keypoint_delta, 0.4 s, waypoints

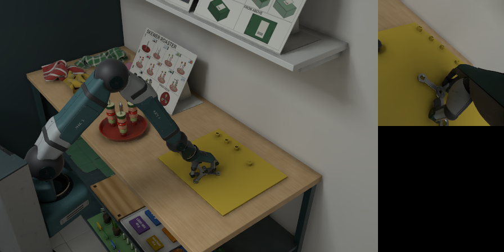R 57 1078 1216, 0 100 0, 92 0 40, 25, tips 17 20 106, 16 75 107, 7 43 75. Base. Camera 1081, 0 57 82, 100 0 0

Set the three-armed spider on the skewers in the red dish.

R500502500507500502493500496t500504500i500492500m500501500
